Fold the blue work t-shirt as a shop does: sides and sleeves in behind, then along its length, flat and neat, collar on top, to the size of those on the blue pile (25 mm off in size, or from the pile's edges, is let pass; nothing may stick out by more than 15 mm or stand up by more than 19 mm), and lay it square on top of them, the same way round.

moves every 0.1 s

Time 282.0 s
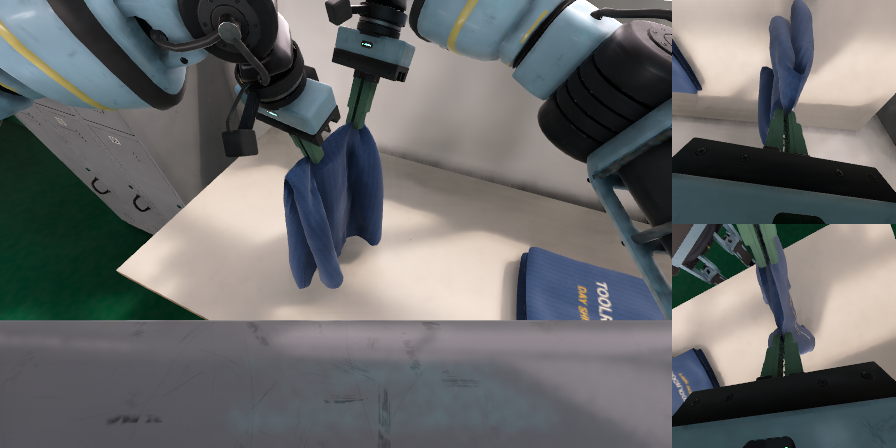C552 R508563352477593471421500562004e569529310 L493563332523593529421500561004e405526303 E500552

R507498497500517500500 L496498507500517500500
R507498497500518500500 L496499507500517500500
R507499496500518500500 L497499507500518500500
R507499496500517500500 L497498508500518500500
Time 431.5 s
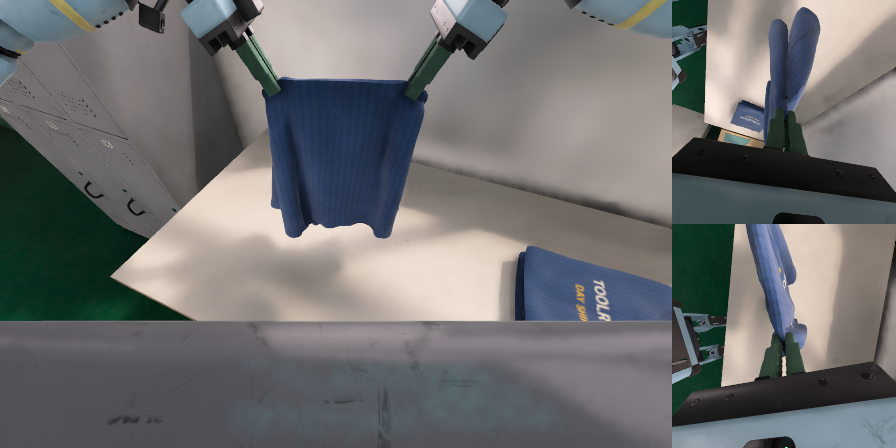C552 R528548349460592503509500600007e604524299 L478548353543590498508498600004e403527303 E500552

R500503491499509495500e503491496 L502503507502508502500
R500503491499509495495 L502503508502509502500
R500504491499510496500 L502504508503510502500
R499504490499511496500 L503504508504510501500
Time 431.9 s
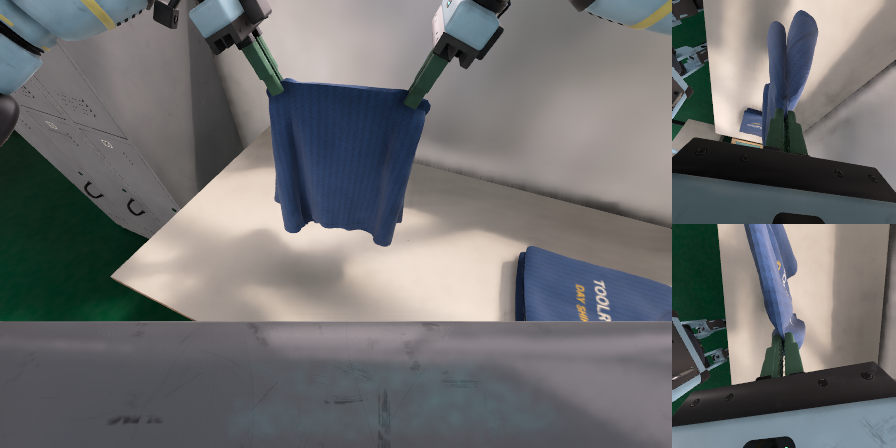C552 R528549345467594507523500597005e605521297 L479549357540592495522495597004e408527304 E500552

R499504489499511495500 L504504508504510501500
R498504489499511495500 L504504509504511501500
R498504489498512496500 L505505509505511501500
R498505489498513496500 L506506509505511501500
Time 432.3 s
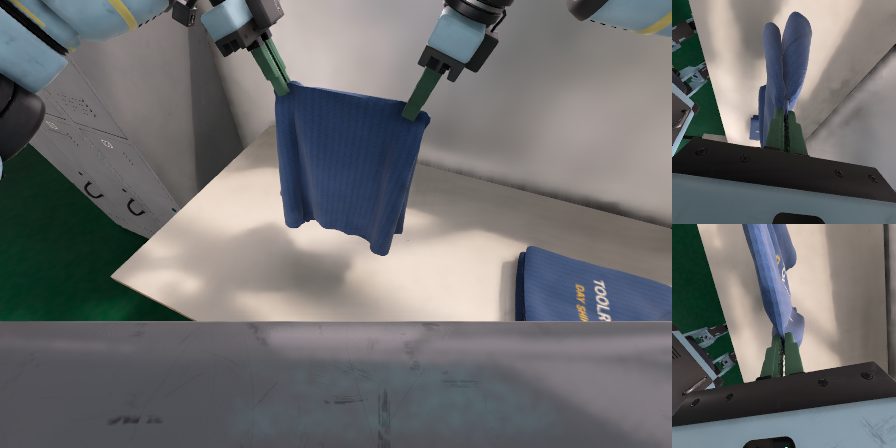C552 R527551341475596510540500592005e605518296 L481551360538592495537490592004e413527306 E500552

R497505489498513495500 L506505509506512501500
R496505489497513495500 L507505509506512501500
R495505489497513496500 L507505509507512501500
R495505490497513497500 L508505509507512500500
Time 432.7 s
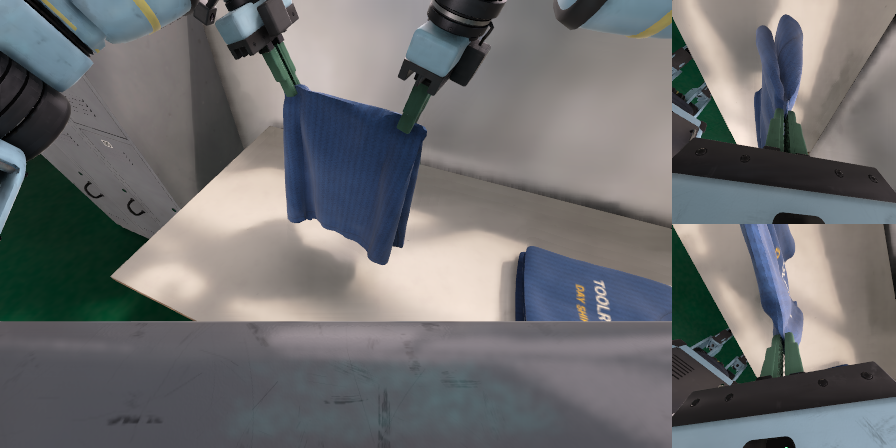C552 R526553336484598511557500582005e603515296 L484554364536593497554482583004e419527308 E500552

R494505490497513496500 L508504508508511500500
R494505490497513496500 L508505508508511501500
R494505490497513496500 L508505507508511501500
R494505491497513497500 L509505507508511500500
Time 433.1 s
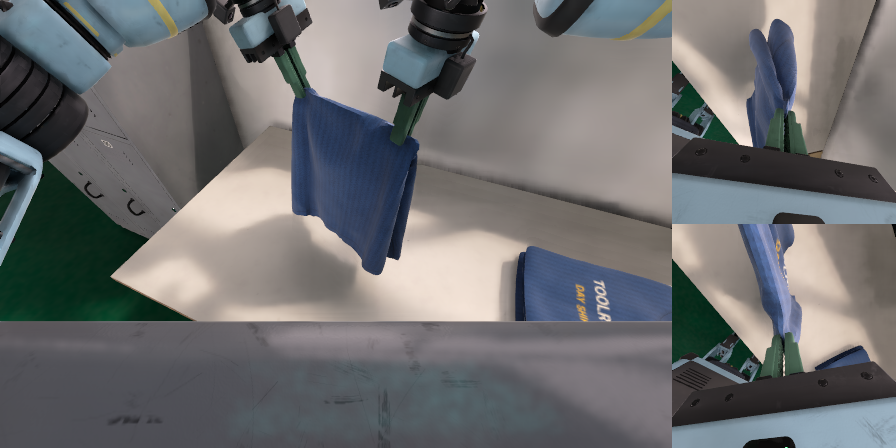C552 R523556332492599509572500570005e599513297 L488556368535594502567474570004e422528309 E500552

R493505492496512497500 L510505506509511500500
R493504493496512497500e489493502 L510504506509511500500
R493504493497512498500e490493501 L509504505509510500500
R494504493498511498500 L508504505508509499500
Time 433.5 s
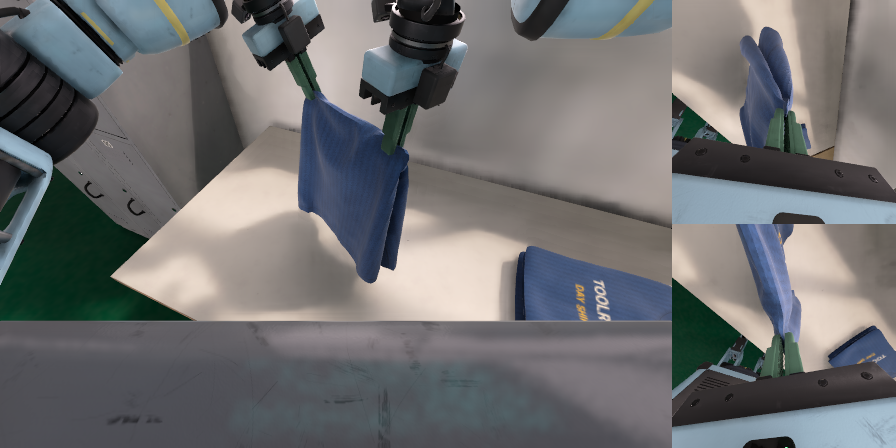C552 R520558329496600505583500556005e595511299 L492558370536593508576466555004e424529309 E500552

R494504494499510499500 L508505504506509499500
R493504495499510500500 L509504503505509498500
R494503496500509500500 L508503503505508498500
R495503496500508500500 L507503503504507498500
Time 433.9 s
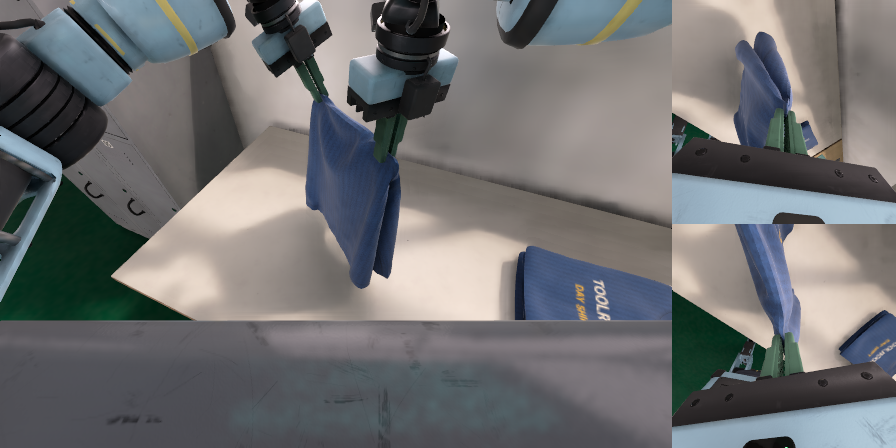C552 R518560327498600505590500544005e592510299 L495560372539592511582460542004e424531310 E500552

R495503496500507500500 L507502502504507498500
R496502497500507500500 L506502502503506499500
R497501498 L503501501502503499500
hold
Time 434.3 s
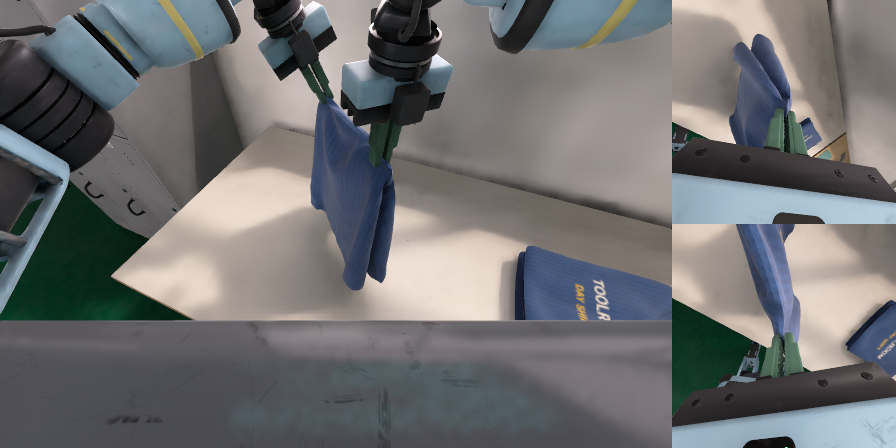C552 R516560326498600505593500537005e591509300 L497561372541590511583458535004e425533310 E500552

R500500500
hold
hold
hold
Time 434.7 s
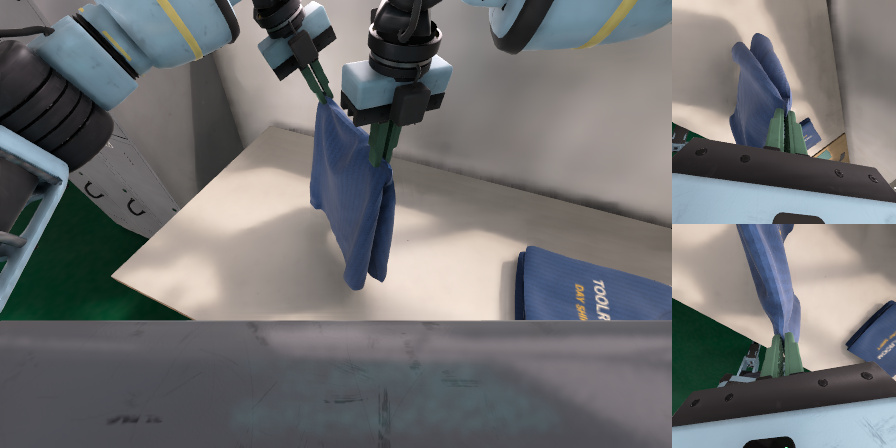C552 R516561326498600505593500537005e591509300 L497561372541590511583458535004e425533310 E500552

R500499500
L500499500
R500499500
hold
hold
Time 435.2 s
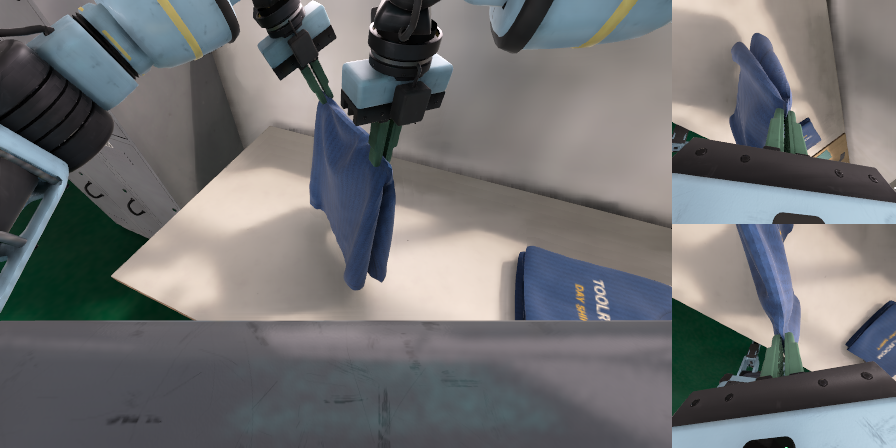C552 R516560326498600505593500537005e591509300 L497560372541590511583458535004e425533310 E500552

hold
hold
B500501495
B500502486
B501504474
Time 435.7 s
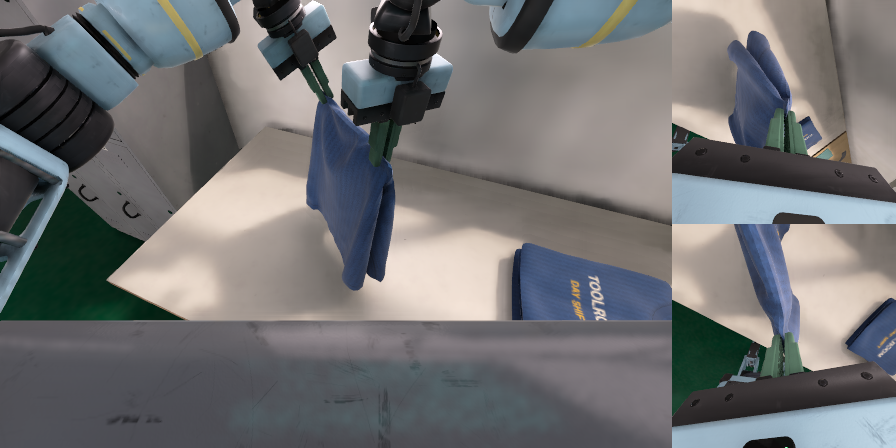C552 R516560326498600505593500537005e590509300 L497560372541590511583458535004e425533309 E500552

B502505463
B502506453
L500500501 B502508445
B503509438
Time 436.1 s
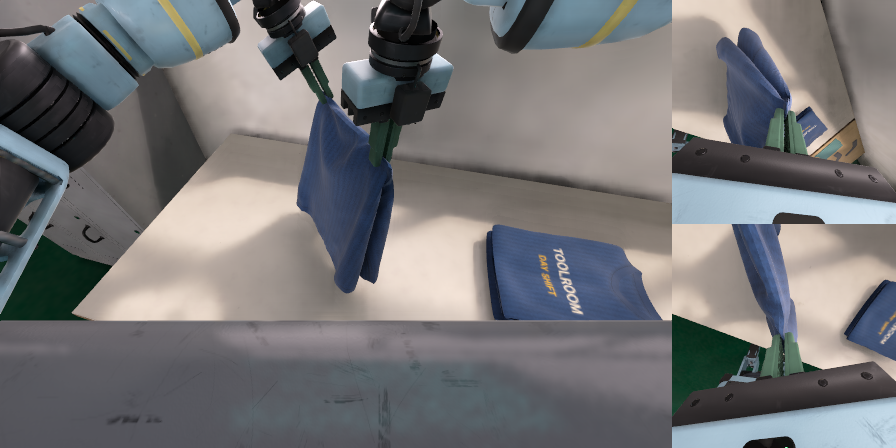C552 R516560326498600505593500537005e591509299 L497560372541590511583458535004e425533310 E500552

B503509431
B503510426
B503510423
B504511421
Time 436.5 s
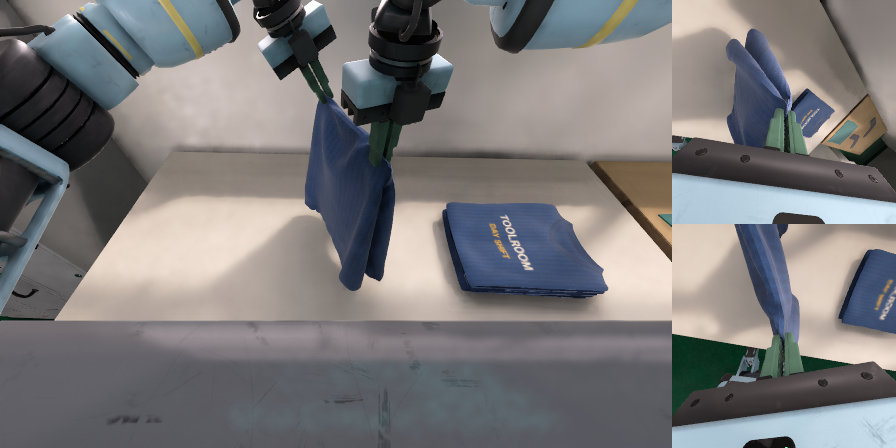C552 R516560326498600505593500537005e591509300 L497560372541590511583458535004e425533310 E500552

B504511421
B503510423
B503510427
B503509431
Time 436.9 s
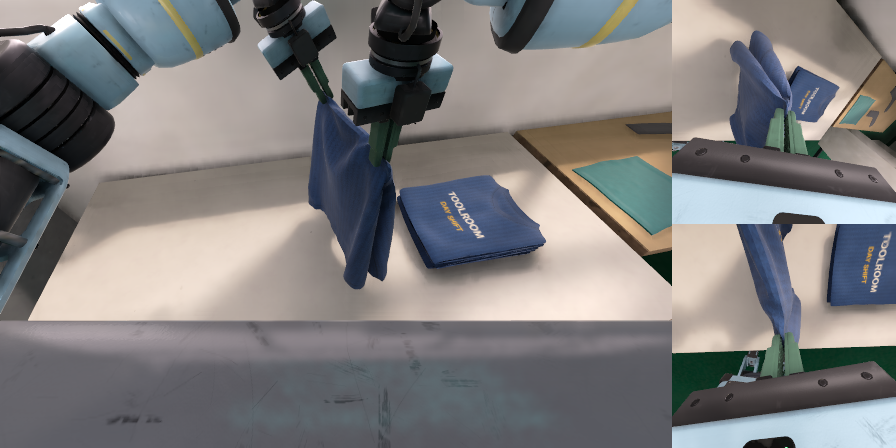C552 R516560326498600505593500537005e591509300 L497560373541590511583458535004e425533310 E500552

B503508437
B502507445
B502507454
B501505464
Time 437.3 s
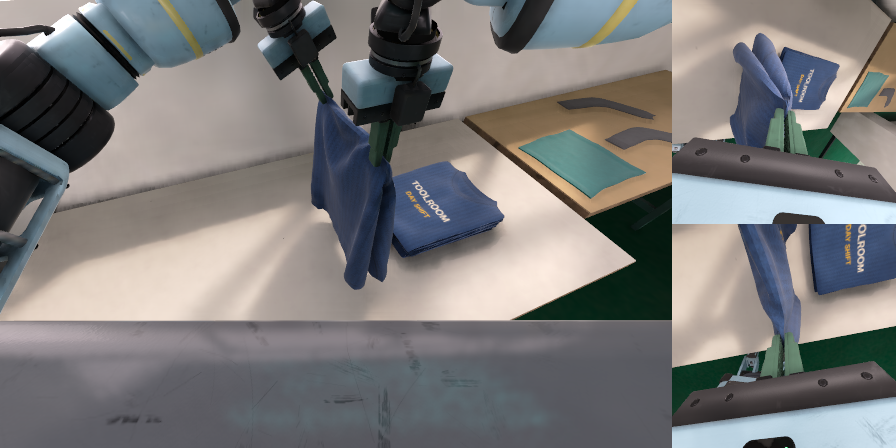C552 R516560326498600505593500537005e590509301 L497560372541590511583458535004e424533309 E500552

R500499500 B501504474
B501502485
hold
hold
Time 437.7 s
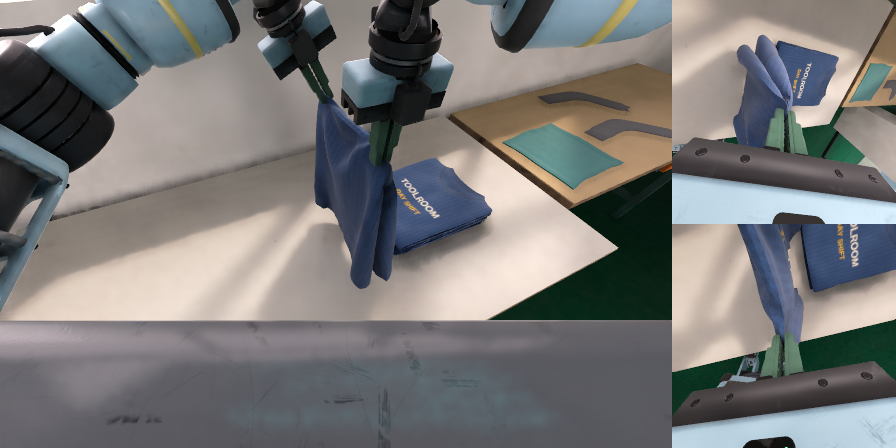C552 R516560326498600505593500537005e591509299 L497560373541590511583458535004e425532310 E500552

hold
hold
hold
hold
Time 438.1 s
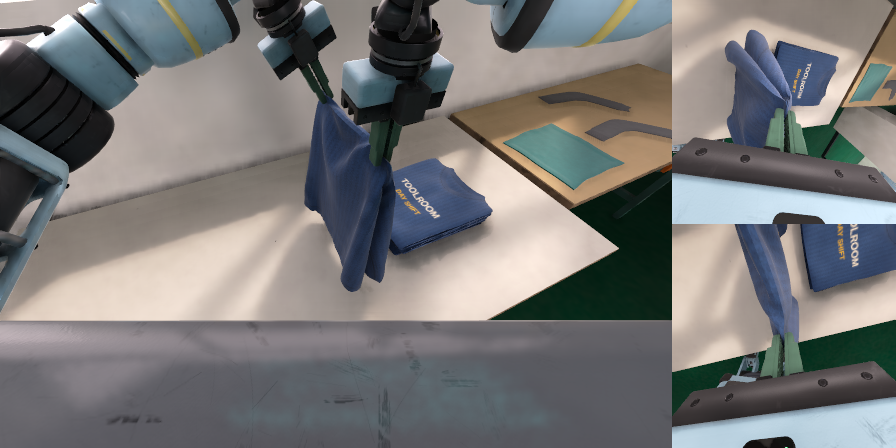C552 R516560326498600505593500537005e591509300 L497560373541590511583457535004e425533310 E500552

hold
hold
hold
hold
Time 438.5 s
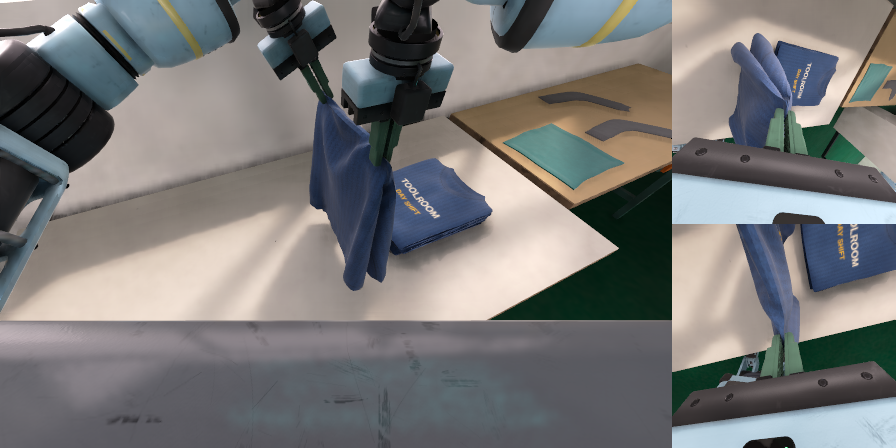C552 R516560326498600505593500537005e591509300 L497560373541590511583457535004e425533310 E500552

R498512499 L498512499
R496525498500500500500 L496524498501500499500
R495531498 L495531498501500498500
R494528497 L494527497501500497500
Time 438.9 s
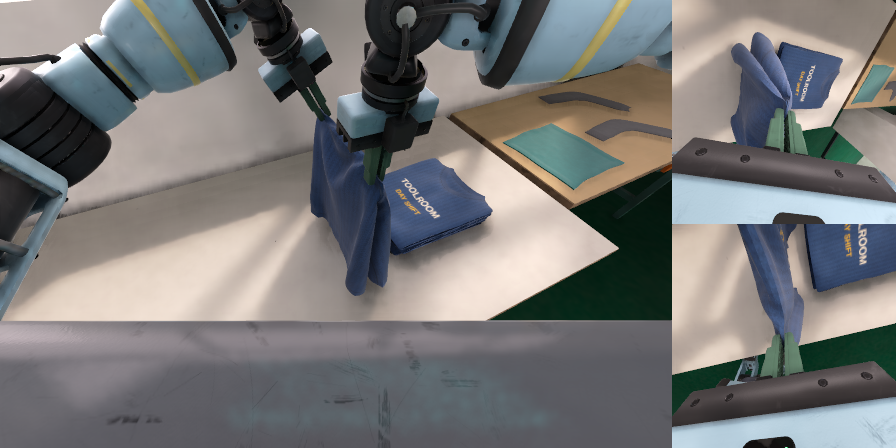C552 R515570325498600505593500538005e590513301 L496570372543589512582456535004e421538310 E500552

R488521494 L488521494501500498500
R481515492 L481515491501500498500
R477511490 L477511490
R477512491 L476511491
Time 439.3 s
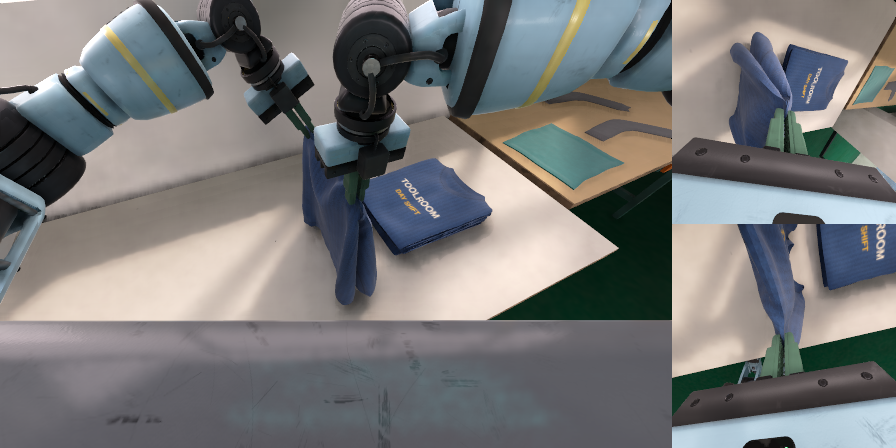C552 R508576322498600505593500538005e584516304 L489576369545588513581453535004e410544307 E500552

R478511492 L478511491500501499500
R478511491 L479512491501501498500
R477512490 L478512491501500498500
R477514490501500499500 L476513490
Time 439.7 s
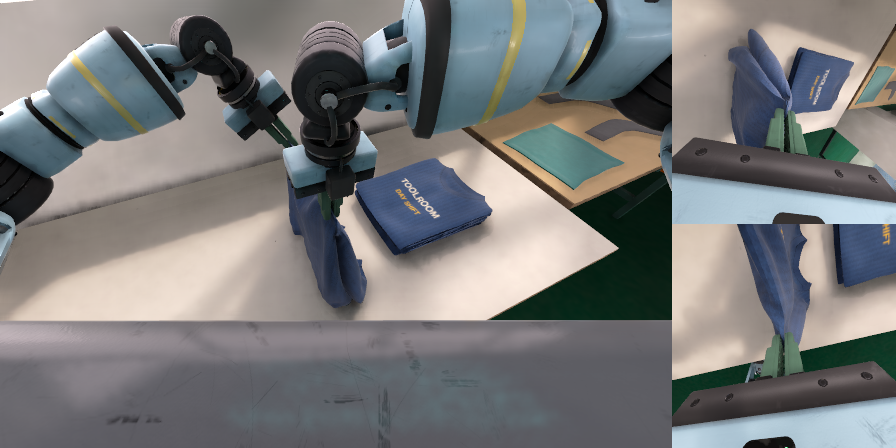C552 R497582317498600505593500538005e575518307 L478582364547587514580451534004e400548302 E500552

R477514491 L476514490500500499500
R477514491501500499500 L477514490501500498500
R477514491500501498500e473502502 L477514491
R477514490e472502501 L477514491
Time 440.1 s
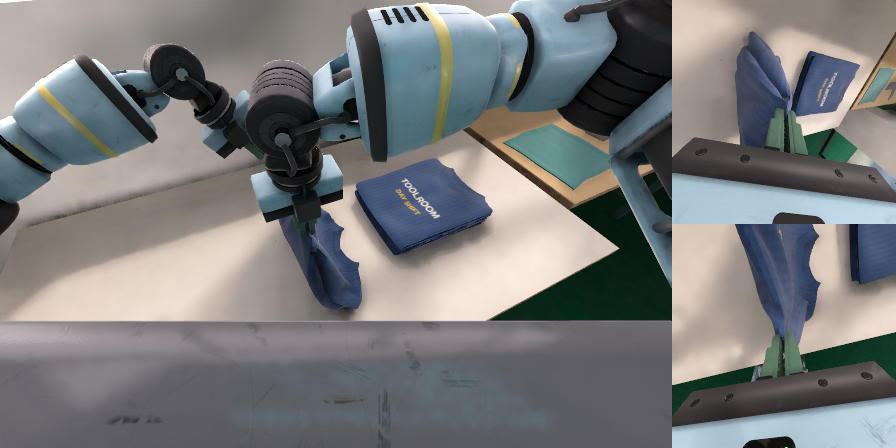C552 R487589313501600506593497537005e564519308 L468588360549586515579449534004e390552296 E500552

R478514490501500498500 L479514490500500498500
R480514490 L480514490
R480514490501500498500 L480515490501501499500
R480514490501500498500 L480514490501501499500
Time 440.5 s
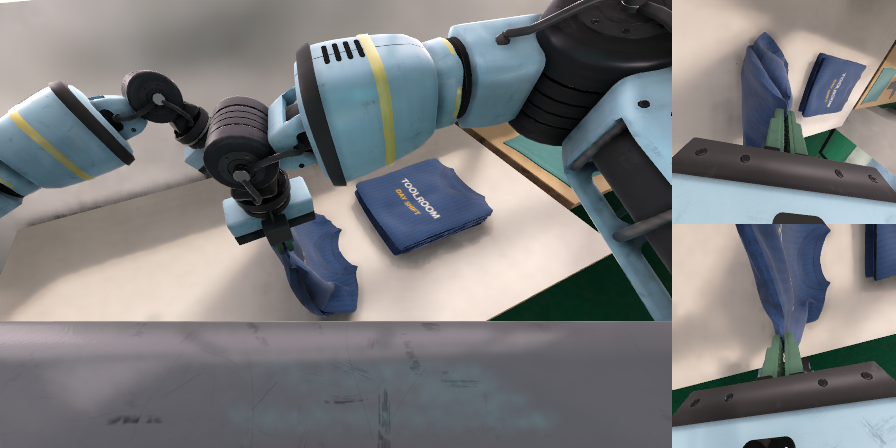C552 R478595309504600507592494538005e552522308 L459595356551585515578447533004e382556289 E500552

R480514491501500498500 L480514490501500498500
R482513491501501498500 L481513491
R489509494 L489509494
R496503498 L496503498
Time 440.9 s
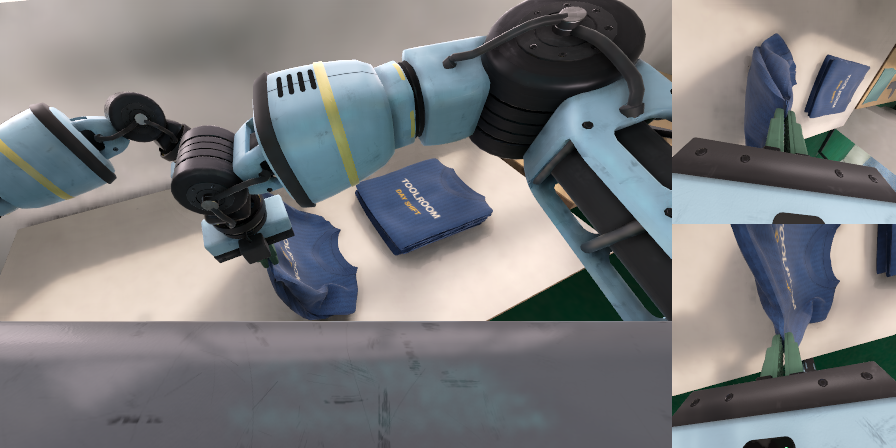C552 R472599306507599508592491537005e543524307 L453599353552584516577446533004e376558283 E500552

hold
hold
hold
hold
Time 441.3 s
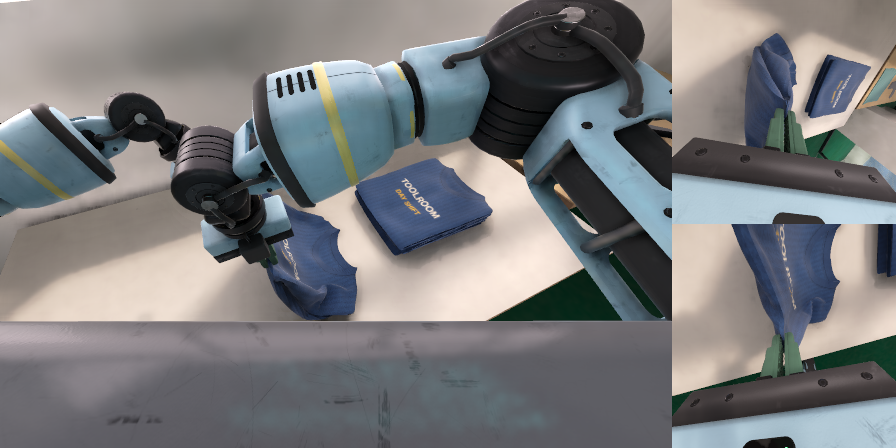C552 R472599306506600508592491537005e543524307 L452599353552584516577446533004e376558283 E500552

hold
hold
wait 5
R501500500 L501500500
R502500501 L502500501 B500501500
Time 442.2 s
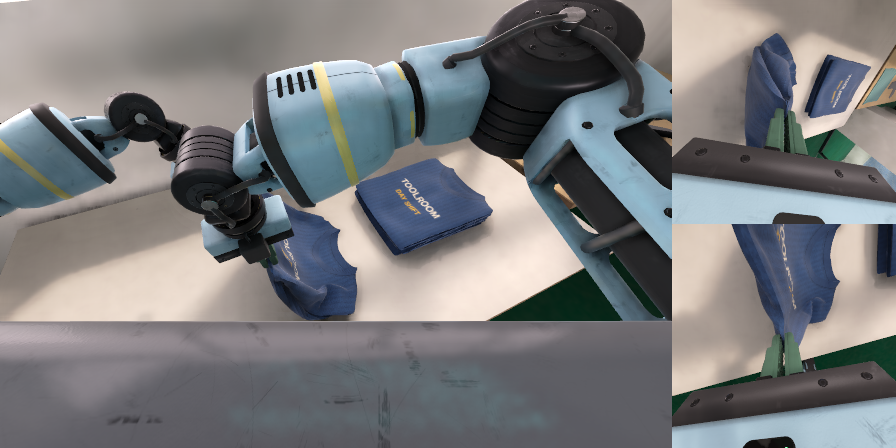C552 R472599306506599508592491537005e543524307 L453599353552584516577446533004e376558283 E500552

R503500501 L503500501 B499502501
R503500501 L503500502 B499503501
R504499501 L504500502 B498504501
R506499502 L506499502 B498506501
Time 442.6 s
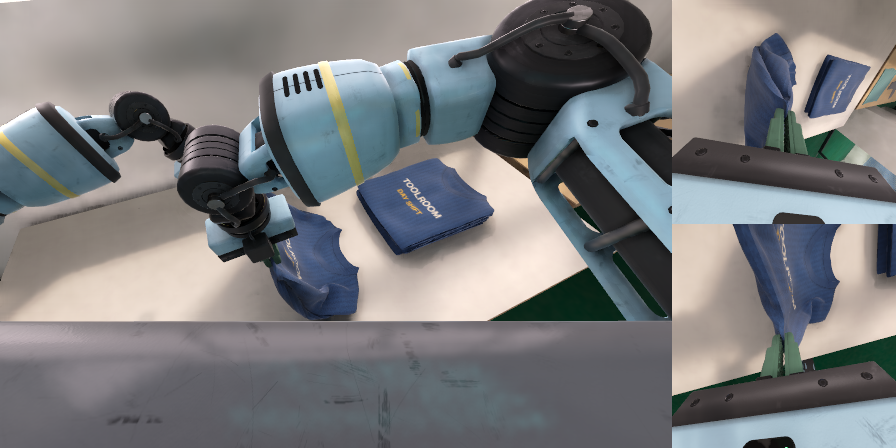C552 R473599306506599508592491537005e544524307 L454599353552584516577446533004e377558284 E500552

R507500503 L507500502 B498507501
R507500503 L508500503 B497507501
R508500503 L509500504500501499500 B497507502
R511500503 L511499504 B497509502
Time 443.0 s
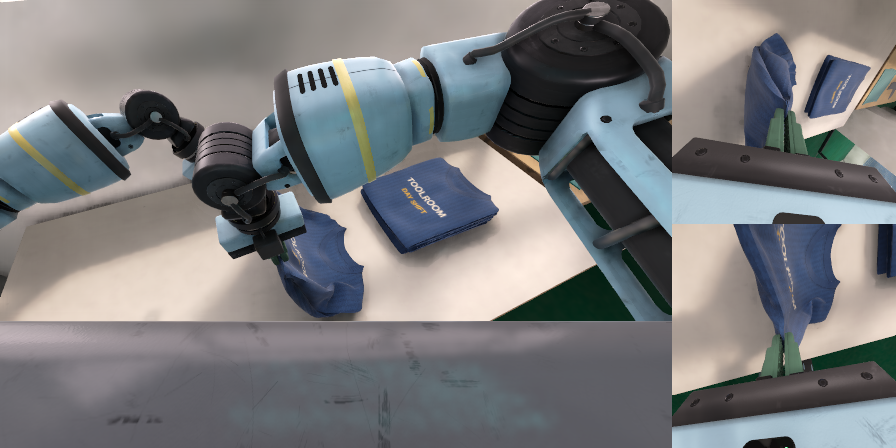C552 R476599308506600508592491537005e548524308 L458599355552584515577446533004e380558286 E500552

R512500504500501500500 L512500504 B496510502
R511500505 L512501505e508497508 B496511502
R512500505 L512500505 B496511502
R513499505 L514498505 B496512502
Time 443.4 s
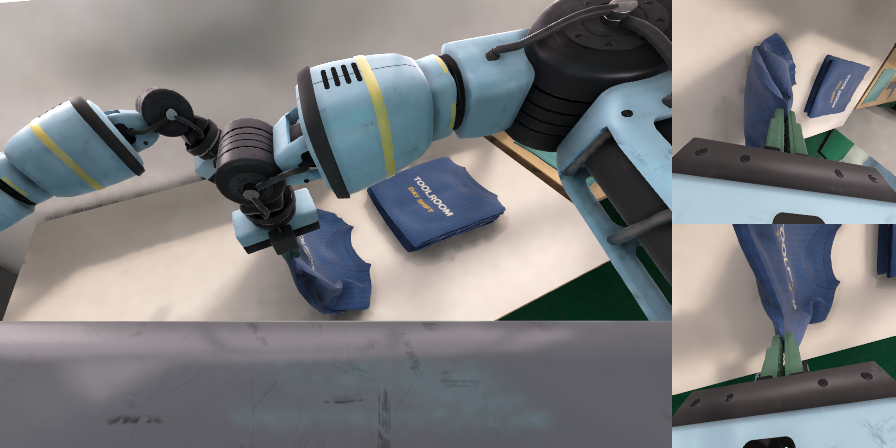C552 R482599310506600508593492537005e553523309 L463599357553584515577445532004e383558290 E500552

R515500505500501500500 L515500505500501500500 B495512503
R515500505 L516500506 B495513503
R516500505 L516500506 B495514503
R516500505500501499500 L517499506 B494515503
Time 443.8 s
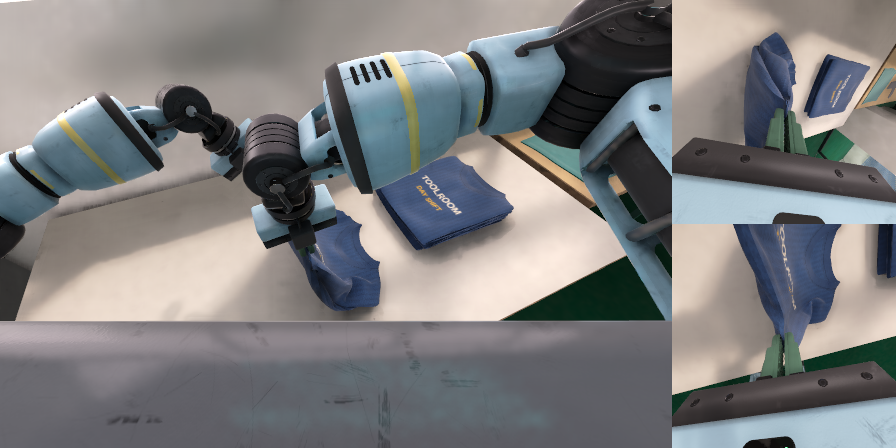C552 R488599312506600508593492536005e559523309 L470599359553584515578446532004e388558294 E500552

R516500506 L517500506501501500500 B494515503
R517500505500501500500 L518500506 B494515503
R518499506 L519499506 B494515503
R518500506500501500500 L519499506500501500500 B494515503
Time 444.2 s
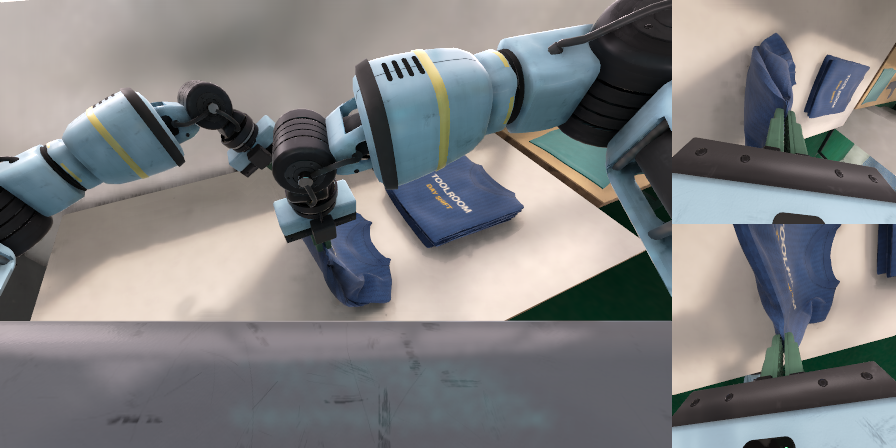C552 R495599314506600508593491535005e566523309 L477599361553584515578445531004e394558298 E500552

R518500506 L519500507 B494516503
R518500506 L519500507 B494516503
R518500506500501499500 L519500506 B494516503
R518500506 L519500506500501500500 B494516503
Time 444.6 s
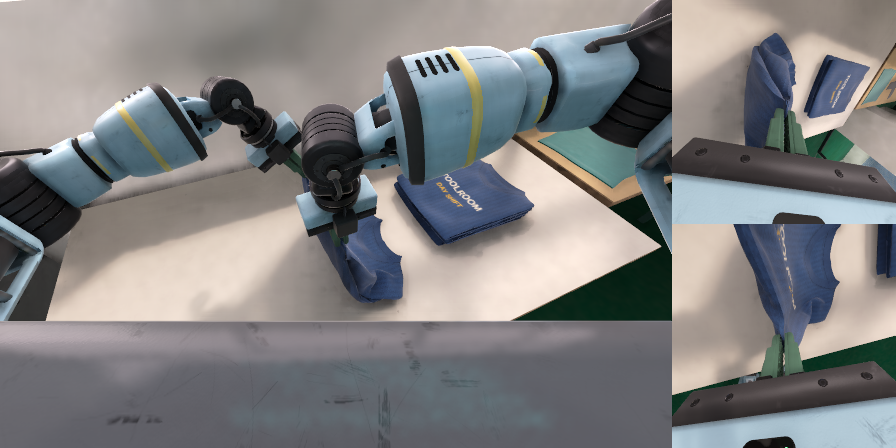C552 R503599317507599508594491534005e574523308 L486599365553584514578446530004e402558302 E500552

R518500506500501500500 L519500506 B494516503
R518499506 L519500506 B494516504
R518499505500501500500 L519500506 B494516504
R517500505e515496495 L518500506501501500500 B494516503
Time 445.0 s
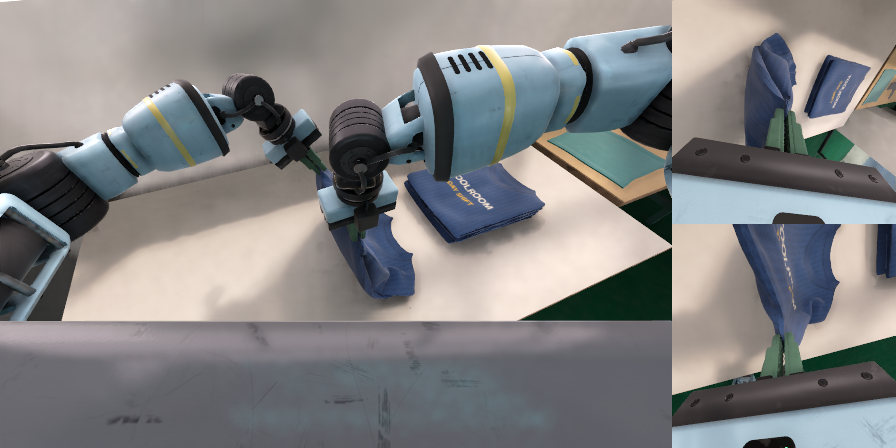C552 R511599320506600508594491533005e581523307 L494599367553584513579446530004e410558305 E500552

R517500505500501500500 L518499506 B495515503
R517500505 L518499506 B495515503
R517501505500501500500 L518501506 B495515503
R516500505 L517500505500501499500 B494514503
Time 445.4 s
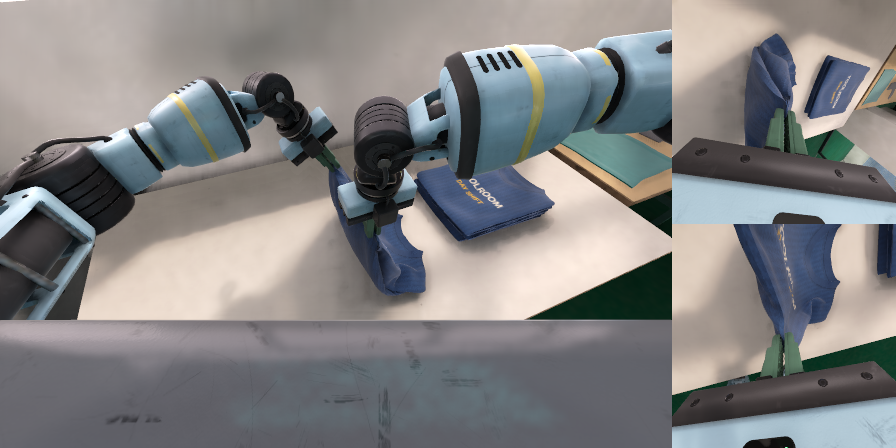C552 R518600322506600507594492533005e587522305 L501600370553584513579446529004e417558308 E500552

R514499504500501499500 L515499505 B495513503
R514500504 L515499504 B495512502
R514500505500501500500 L515499505 B495512502
R514500504 L514501505 B496512502
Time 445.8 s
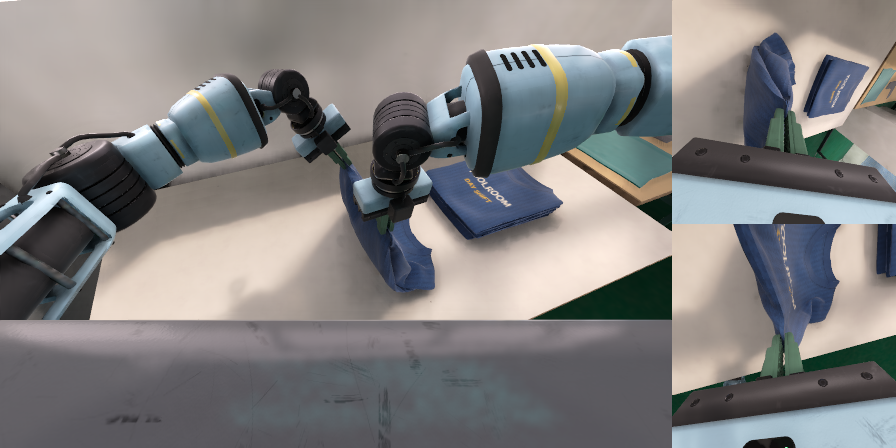C552 R525600324507600507595491531005e593523303 L509599372553584513579445528004e425557309 E500552

R512500503 L513500503500501500500 B496511502
R511500504 L511500503 B496510502
R510500503500501500500 L510500503 B497509502
R509499502 L510499503 B497508502
